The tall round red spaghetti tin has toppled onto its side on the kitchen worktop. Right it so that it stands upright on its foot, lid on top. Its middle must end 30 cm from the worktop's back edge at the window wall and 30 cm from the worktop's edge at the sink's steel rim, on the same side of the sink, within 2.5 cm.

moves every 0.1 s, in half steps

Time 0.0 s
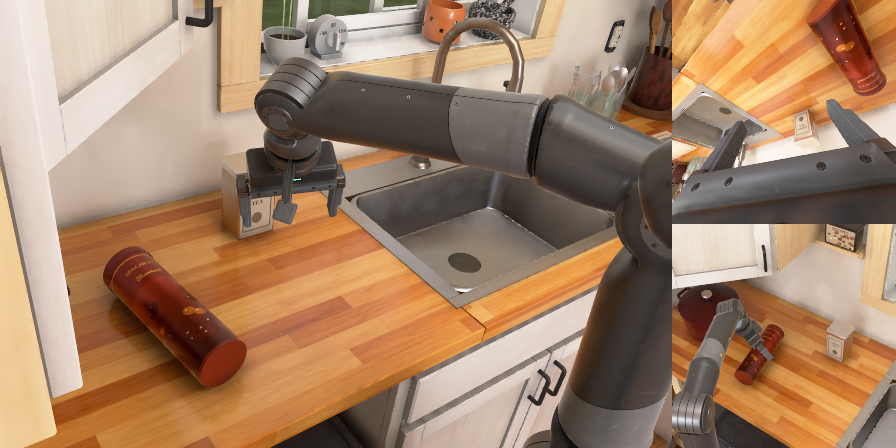C535 R496627437502592539403511479110e583568367

hold
R500508500500506500500
R502520500498518500500
R502534500496528502500
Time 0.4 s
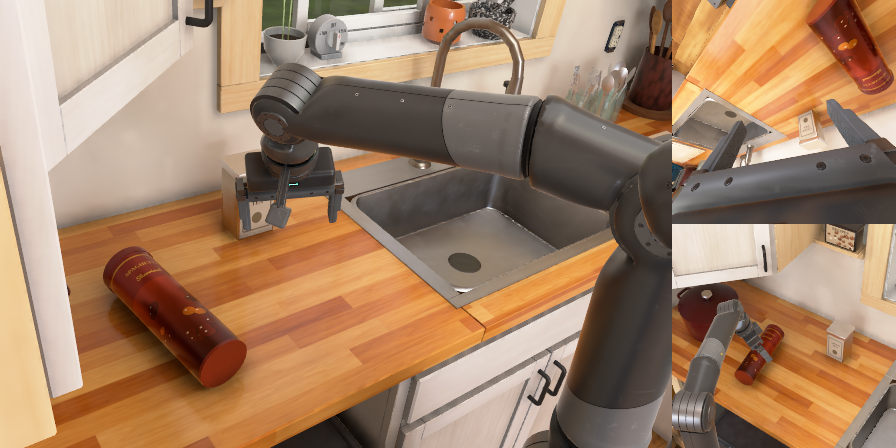C535 R496630437505593538401511487110e582568368

R500540500494534501500
R500540500494538501500
R498540500494540499500
R498538500496538502500
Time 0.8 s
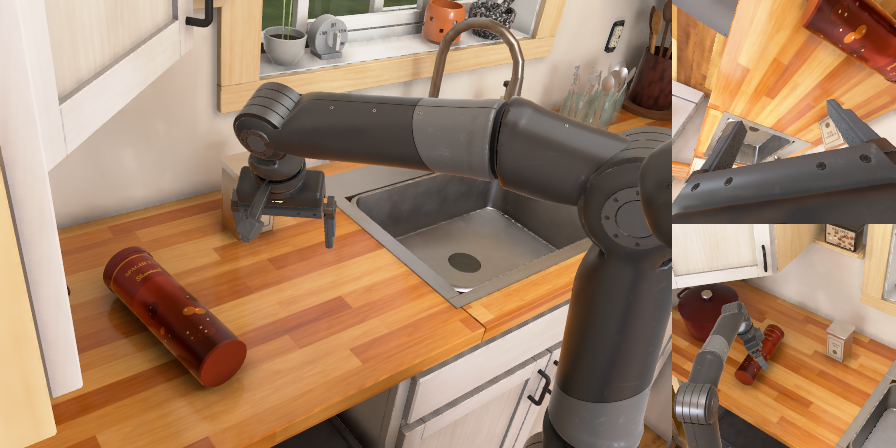C535 R496638437514594531401510514110e576569371

R496536502496538502500
R496534502494538501500
R492534503494538499500
R492530503494538501500
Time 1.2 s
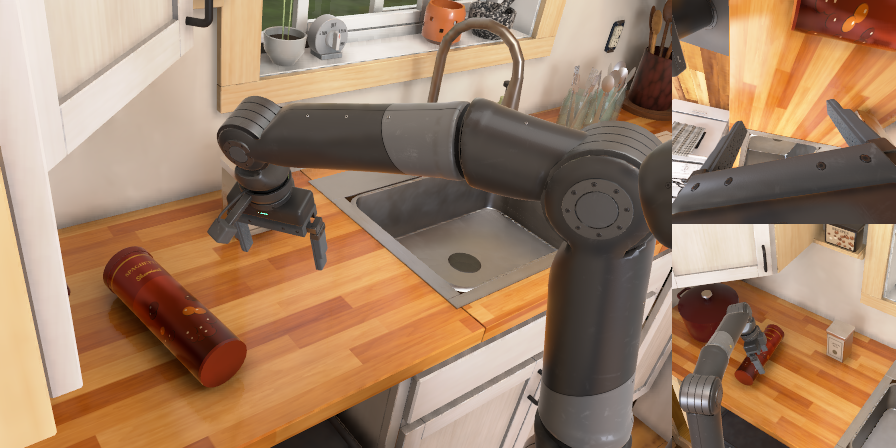C535 R495646438521595523409510540110e570570376

R492530503494540501500
R489528505494540501500
R488528505494538501500
R486524505496538502500
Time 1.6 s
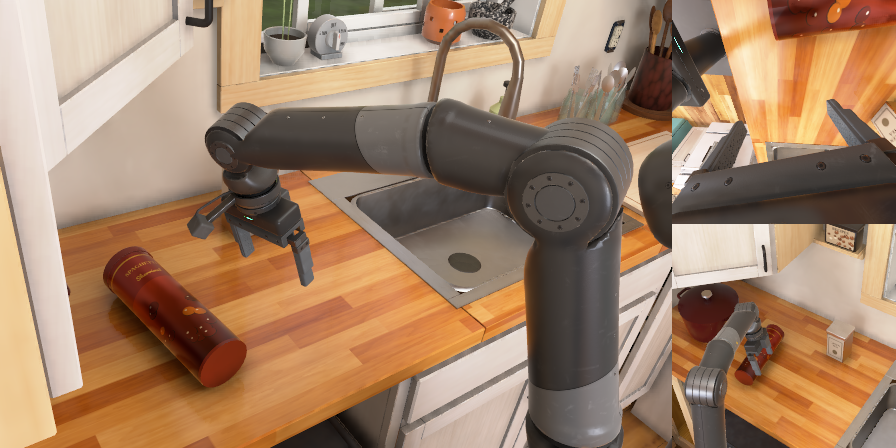C535 R493652439524596512424511564110e563572380

R483522507496538502500
R483522507494538501500
R483520507494538501500
R481520506494538501500
